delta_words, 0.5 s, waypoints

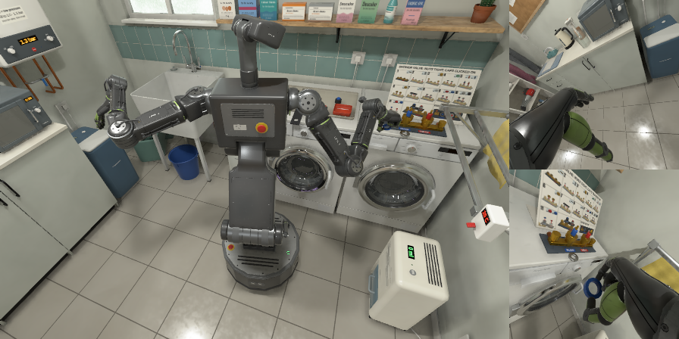R 626 721 1027, 24 97 8, 93 -25 27, 21, tips 16 22 107, 17 72 107, 7 44 67, -10 42 60, -21 40 54. L -721 617 1027, 1 100 0, 99 -1 11, 96, tips 15 12 123, 21 -106 124, 4 -106 125, -13 -107 122, -28 -104 102. Base. Camera 1700, -4 68 73, 100 5 0

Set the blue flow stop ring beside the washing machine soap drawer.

R right 0 tipaway 0 close 3t500502500i501496498m500500499r500500499l500500500 L right 0 tipaway 0 B476392667
